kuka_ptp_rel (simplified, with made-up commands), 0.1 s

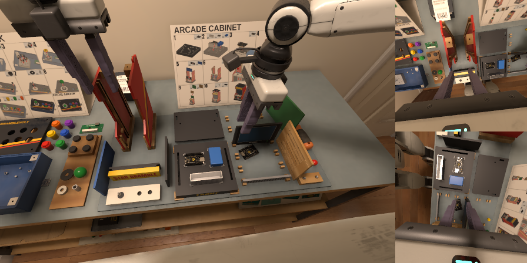R joints 113 43 -118 109 106 -71 -28, 429 -180 162, -2 7 -100, 100 -4 -2, 32. L joints 121 32 -109 90 -63 88 52, 477 156 291, 0 -1 -100, -3 -100 1, 44. Torso joints 387. Base. Head -8 54. Camera 142 -10 547, 58 -8 -81, -14 -99 0

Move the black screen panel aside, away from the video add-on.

R: PTP_REL {A1 0.01, A2 1.20, A3 -0.57, A4 -1.94, A5 -0.10, A6 -1.37, A7 -3.01}
L: PTP_REL {A1 -1.27, A2 -3.72, A3 0.21, A4 -6.66, A5 0.14, A6 0.98, A7 -2.61}
